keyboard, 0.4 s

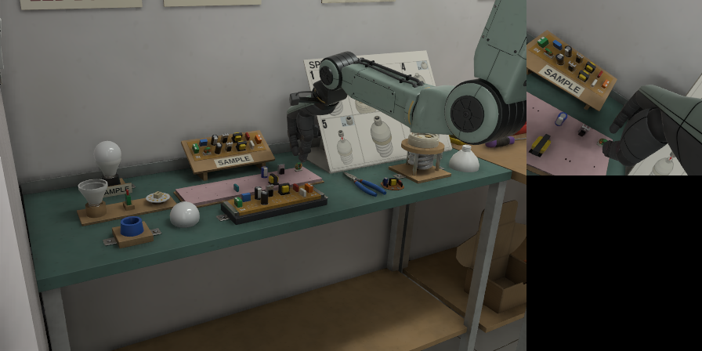R 92 410 1190, -3 100 6, -36 -7 93, 7, tips 19 38 149, 21 75 150, 8 52 89, -13 49 80. Base. Camera 472, 0 37 93, 100 -1 0

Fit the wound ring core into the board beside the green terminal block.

> f6 w4 q1
